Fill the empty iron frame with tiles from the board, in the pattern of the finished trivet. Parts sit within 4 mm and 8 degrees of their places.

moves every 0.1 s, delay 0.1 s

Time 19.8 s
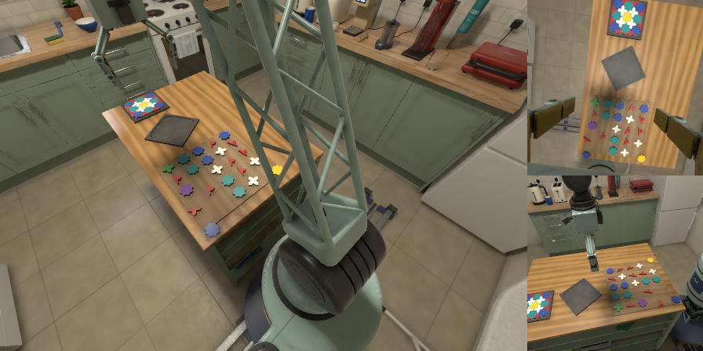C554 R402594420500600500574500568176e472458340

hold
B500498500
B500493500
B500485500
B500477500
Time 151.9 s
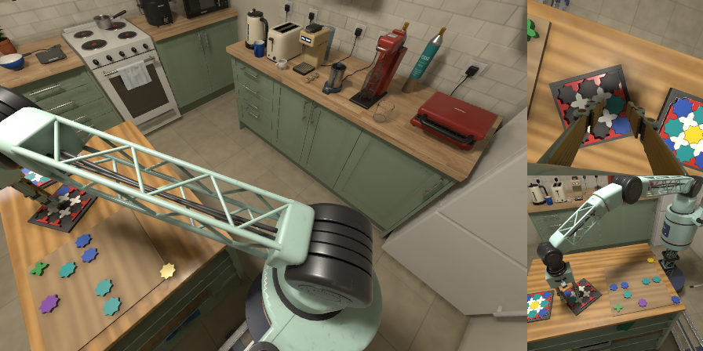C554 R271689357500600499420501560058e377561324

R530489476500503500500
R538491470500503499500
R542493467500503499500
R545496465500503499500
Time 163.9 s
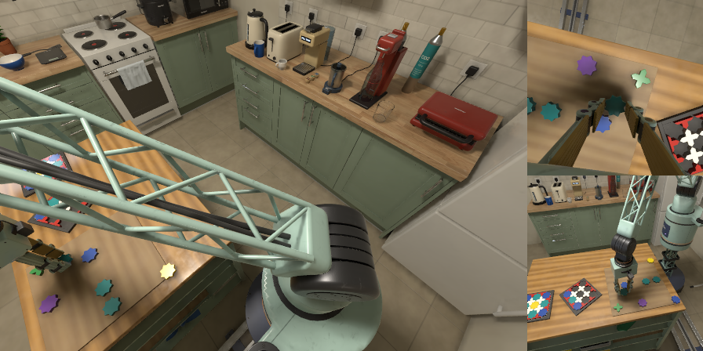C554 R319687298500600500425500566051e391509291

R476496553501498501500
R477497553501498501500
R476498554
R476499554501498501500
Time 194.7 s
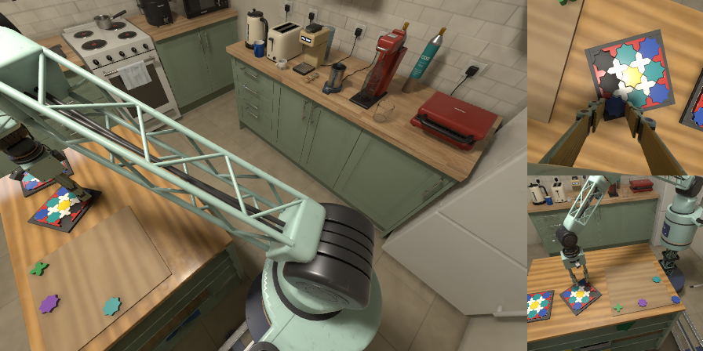C554 R302691366500600499419501559051e389534332

R500504500
R500504500
R500504500
hold
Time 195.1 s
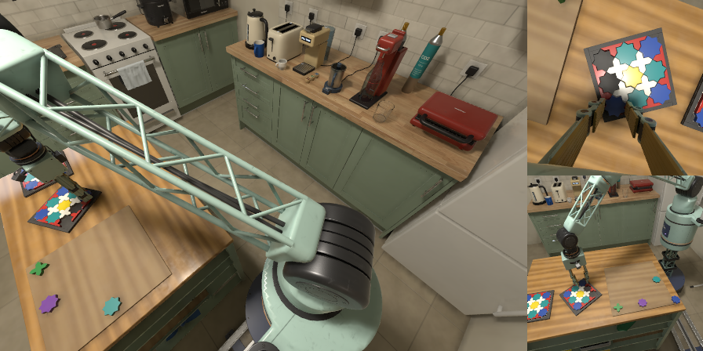C554 R302692366500600499419501559051e388535332

hold
hold
hold
R500500500500500500510
R500500500500500500506
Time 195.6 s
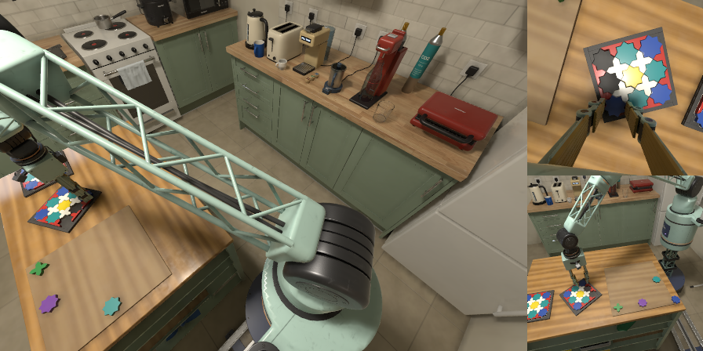C554 R302693366500600499419500559052e388535332

hold
hold
R500499500
R500494500
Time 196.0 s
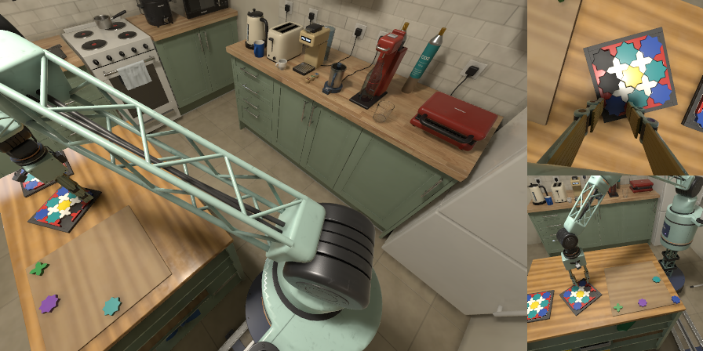C554 R302693366500600499419500559057e388535332

R501489498500500500503
R506487492
R512488483500501500500
R520490471500502500500
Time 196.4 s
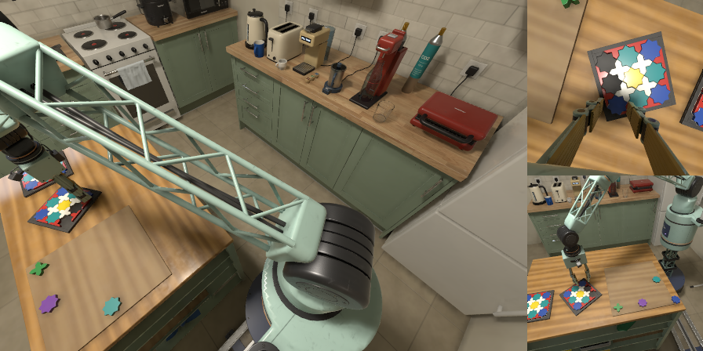C554 R304689364499600499419500559060e390531331

R526492462500503499500
R530493456
R532494454500502499500
R533496453500502499500
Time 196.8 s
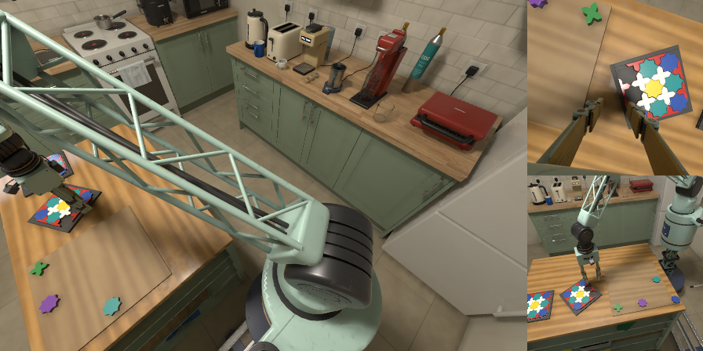C554 R315686348499600500421499562060e393518323

R533497453499502498500
R532499453499503498500
R532499453
R533499452499502498500
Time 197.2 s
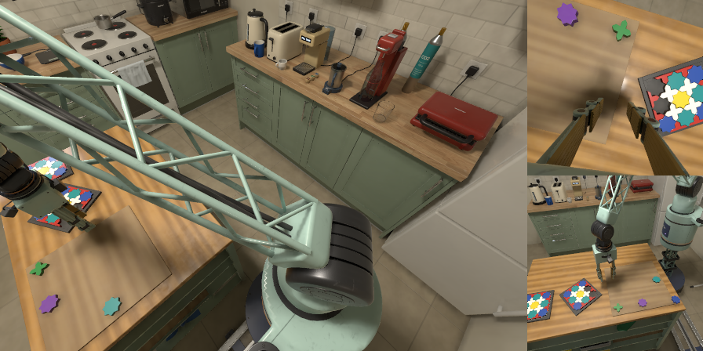C554 R328685328498600501424498565060e397506311

R533499453498502498500
R533500453498503498500
R532501454
R532501453499502498500
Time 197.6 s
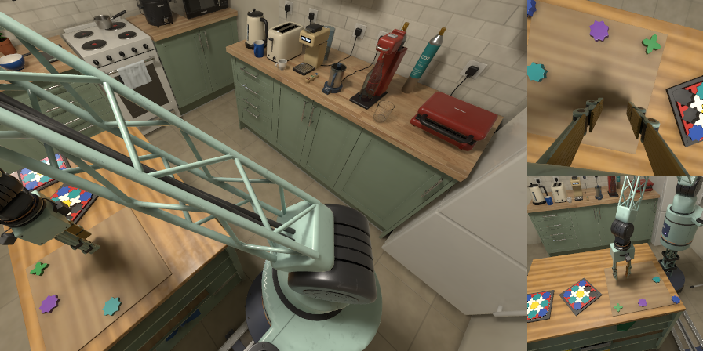C554 R342684308498600500426498567060e401498299

R532501453499502498500
R533502453499502498500
R532503454499502498500
R532504454499503498500
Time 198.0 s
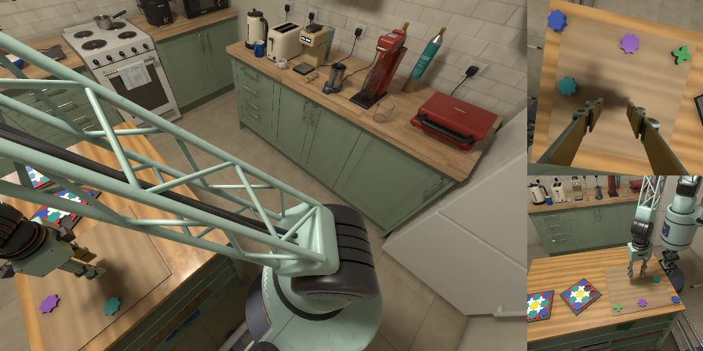C554 R355685289499600501428498569060e403493286

R531505455
R528506460498502499500
R525505465498502499500
R520506472499502499500
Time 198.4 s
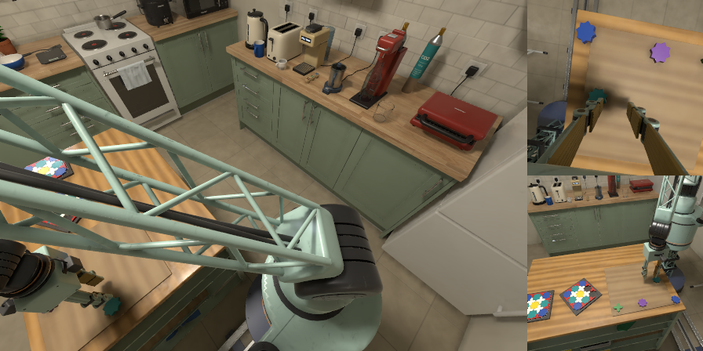C554 R368687271499600501430498572060e405490273

R515507478
R509507485499501498500
R505507492
hold
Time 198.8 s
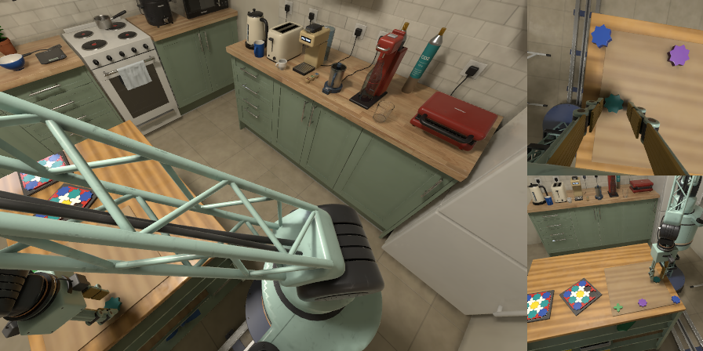C554 R374690263500600501432499573060e405491265

R501502499
hold
hold
R500504500
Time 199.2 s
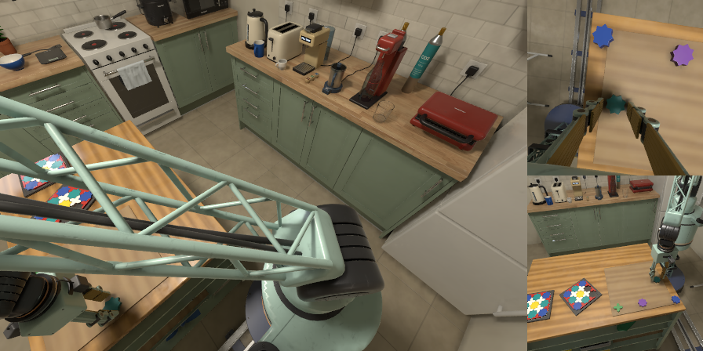C554 R374690262500600500432500573060e404492265

R500507500
R499509500
R500508500
R500504500
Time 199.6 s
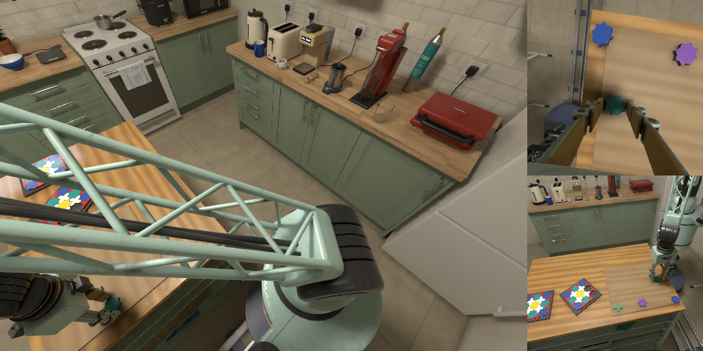C554 R374694262500600500432500573060e402494265

hold
hold
R500500500500500500480
hold
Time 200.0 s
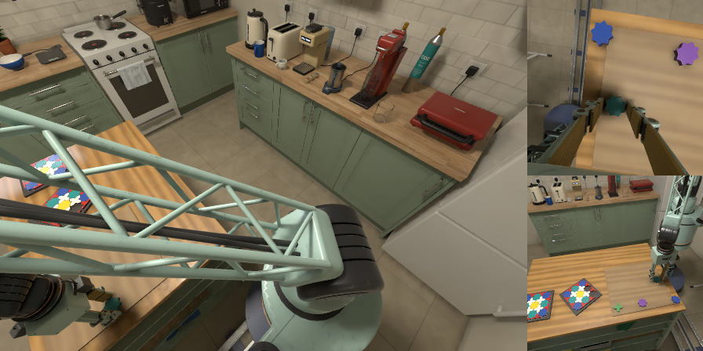C554 R374694262500600500432500573060e402495265

hold
hold
hold
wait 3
R500493500
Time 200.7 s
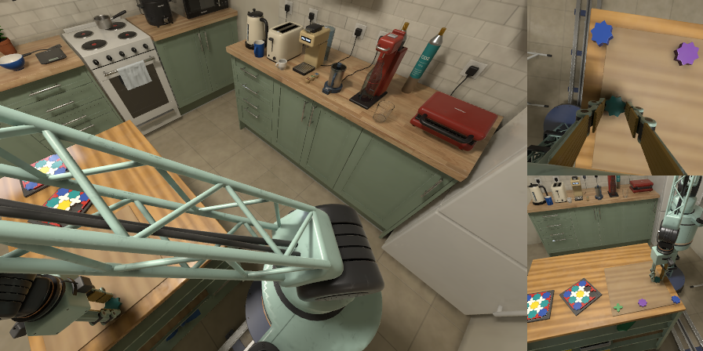C554 R374694262500600500432500573051e402495265

R499487502
R494484508
R486487516500499500500
R477491527500498500500
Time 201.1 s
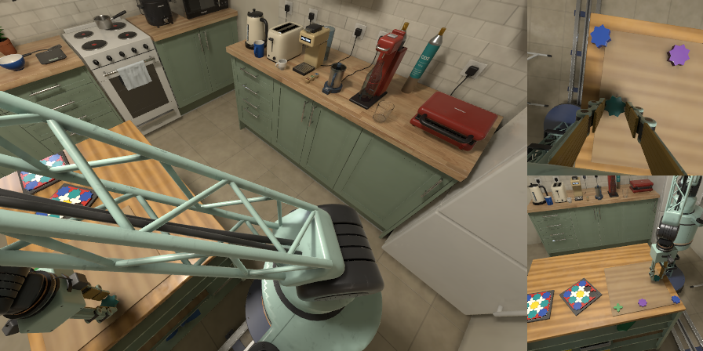C554 R371688265500600500432500573051e405491268

R470492536500498500500
R465494541500497500500
R464496542
R464497543501498501500
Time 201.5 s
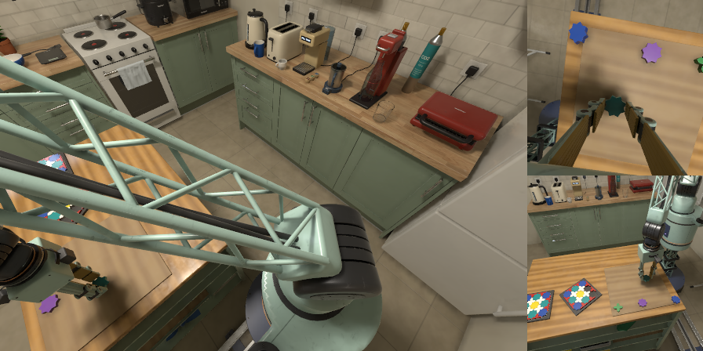C554 R359686279501600499429502570051e404492277

R464498543502497502500
R463498543502497502500
R464499543502497502500
R464499543
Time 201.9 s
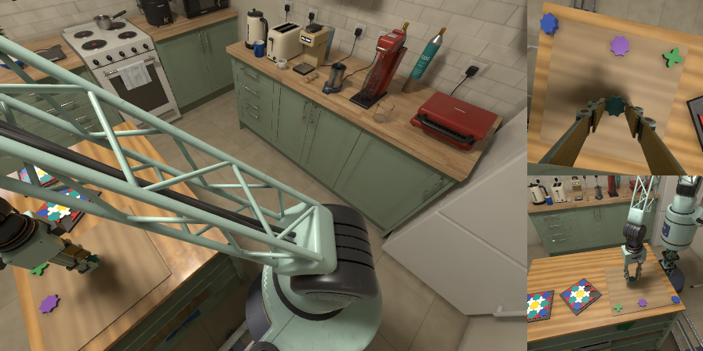C554 R343685299502600499426502567051e400498292

R464499543501498502500
R463500543501497502500
R463501543501497502500
R463501543502498502500
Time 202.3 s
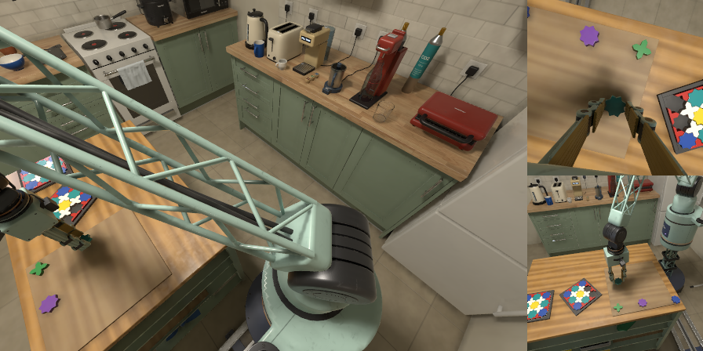C554 R329684315502600498424502565051e397503301

R464501542502498502500
R464502542502497502500
R464503542501497502500
R466504540501497502500
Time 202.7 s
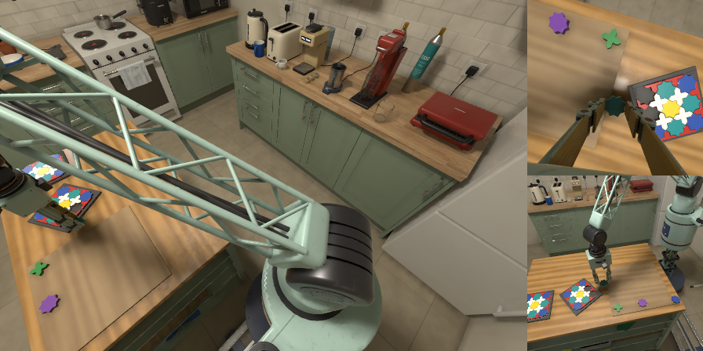C554 R313685335502600499421502561051e391517314

R469504536
R474504530502498502500
R478504524
R484506518
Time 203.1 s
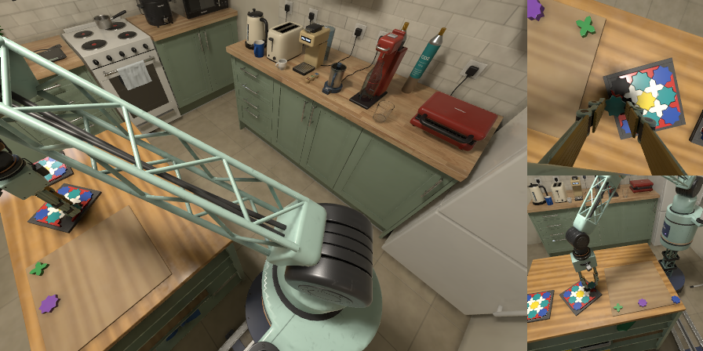C554 R301686348501600499419502559051e388527321

R490507512
R494507506
R498507501
R500505499
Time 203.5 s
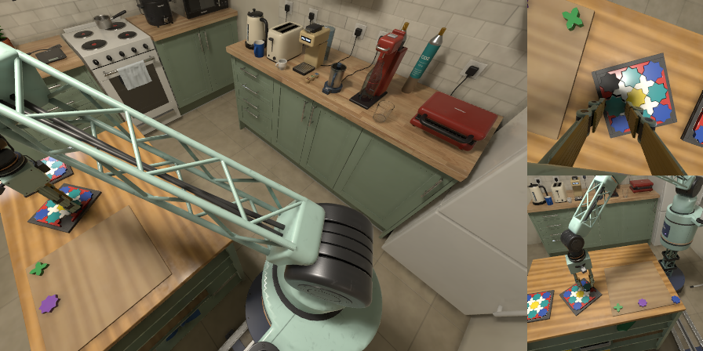C554 R298689352500600500419501559051e387531323

R500503499
hold
R500501500
hold
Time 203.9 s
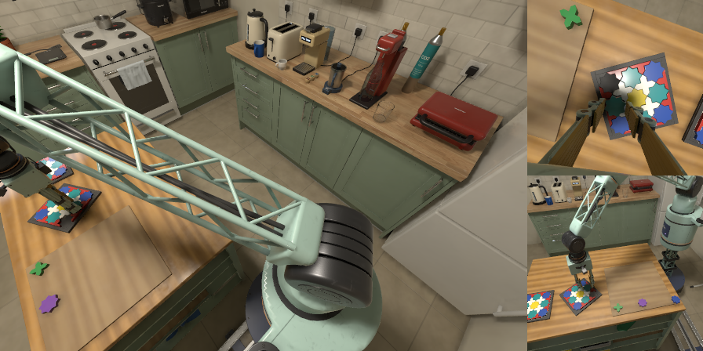C554 R299690352500600500419500559051e386532322

hold
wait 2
R500501499501500501500
R500502499
R500503499
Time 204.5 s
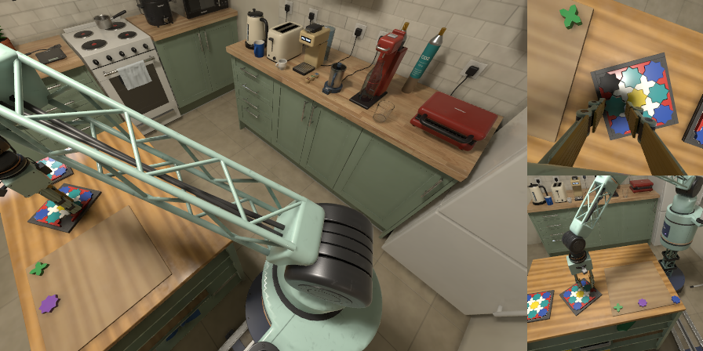C554 R299690351499600501419499559051e386532322

R500504500
R500505500
R500504500
R501504500
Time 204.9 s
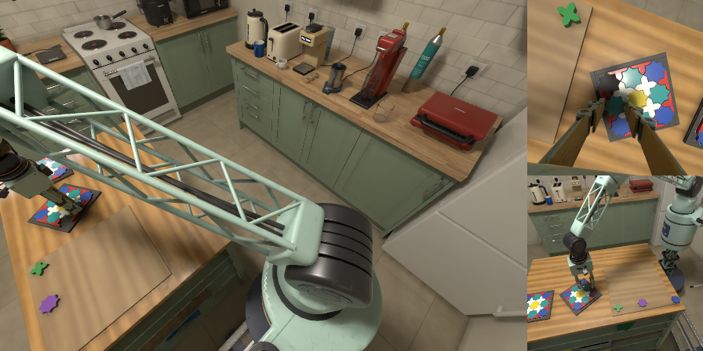C554 R298692351499600501419499559051e386532322

hold
hold
hold
hold
R499500500500500500510
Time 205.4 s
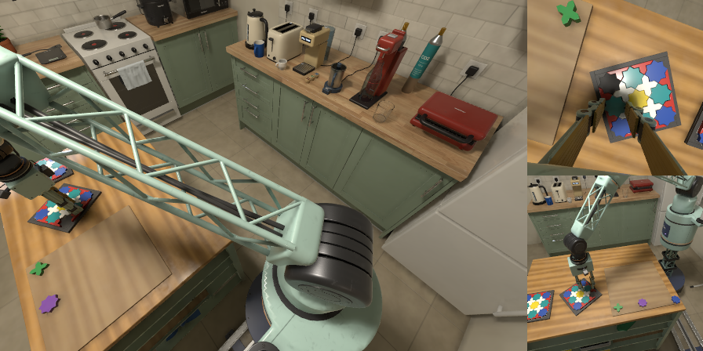C554 R299693351499600501419499559051e386533322

R500500500500500500507
R500500500
hold
R500499500
R500494500
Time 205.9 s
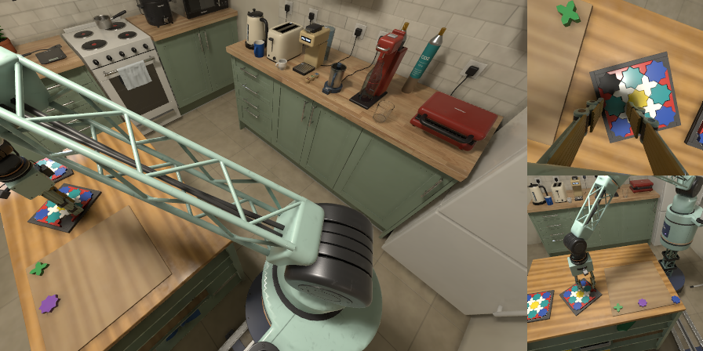C554 R299693351499600501419499559058e386533322

R501489499
R504488491
R508491481501499500503
R513494467501499501500
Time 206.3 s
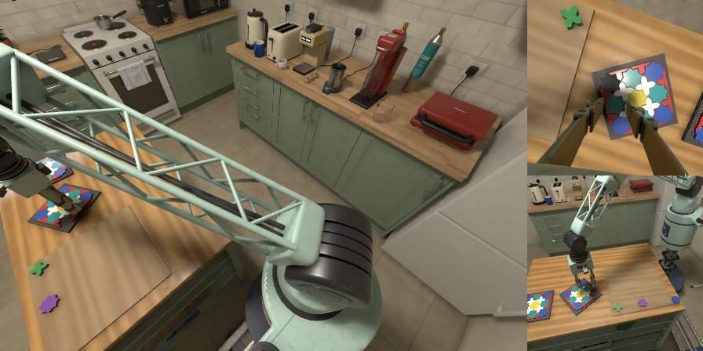C554 R299689350499600501419499559058e387530321

R518494457501500501500
R522495451501500501500
R522496450501499501500
R523497449501499500500
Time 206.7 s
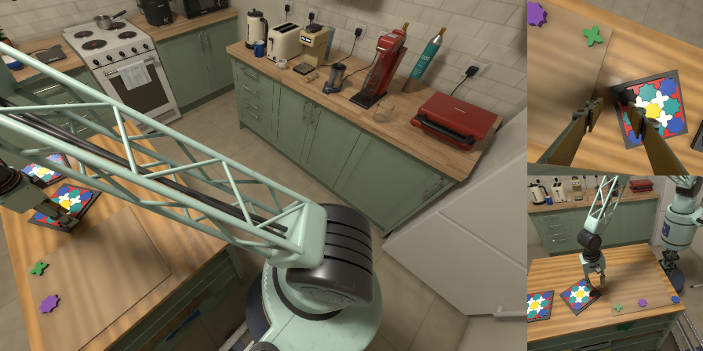C554 R306687334496600503419495559061e390518311

R522498448501500500500
R522498448501500500500
R523499448
R523499449500499500500
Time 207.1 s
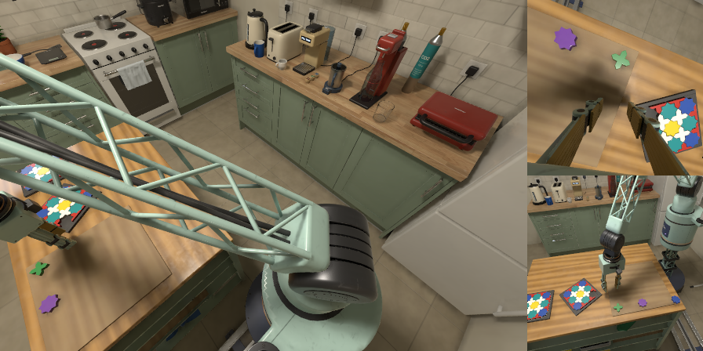C554 R315686312494600506419491558061e393509296

R522500449500499500500
R522499449501499500500
R522500449
R522500448500500500500
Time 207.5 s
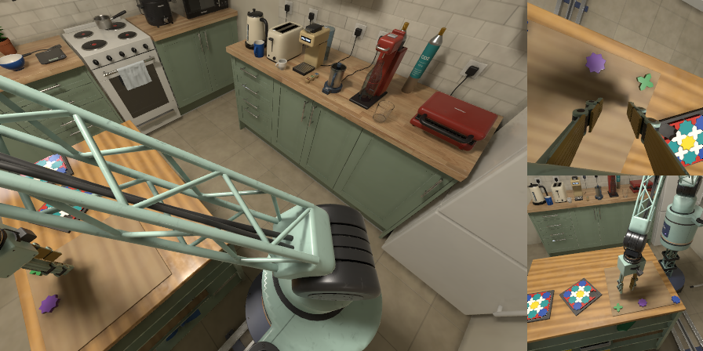C554 R325686291492599508418489557061e395502281

R522500449500500500500
R523501449501499500500
R523502449501499500500
R522501448
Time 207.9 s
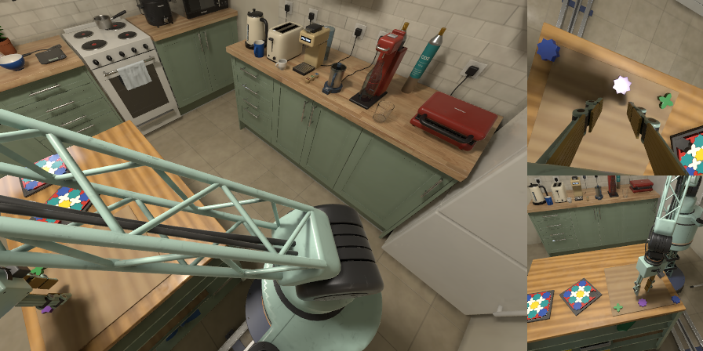C554 R334686269490599510418486556061e399498265

R522501449500500500500
R523502449500499500500
R523502449501499501500
R521503452
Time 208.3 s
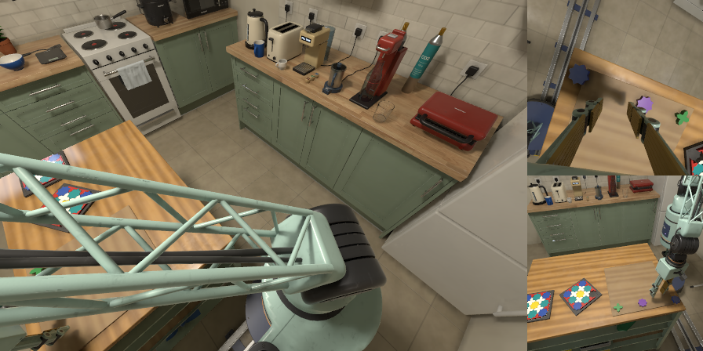C554 R343686248488599512418484555061e403496249

R519504456500499500500
R517505464500499500500
R514505471
R510505478
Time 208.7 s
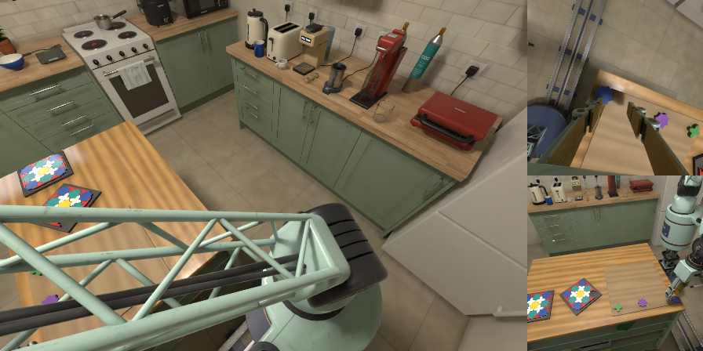C554 R351688229487598514418481554061e407496233

R507506485499500500500
R504507492
R501507498
R499505501
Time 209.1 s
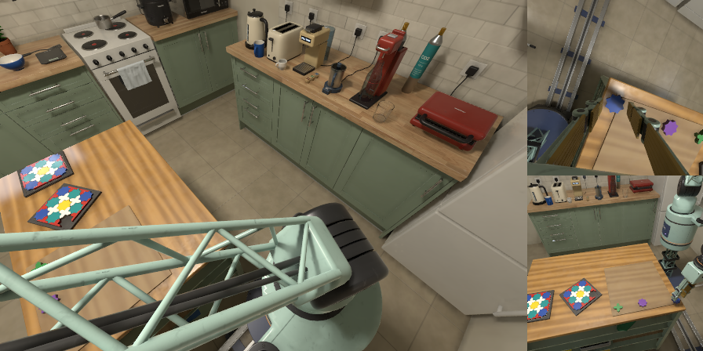C554 R354690222486598514418481554061e408498227

R500503501
hold
hold
hold
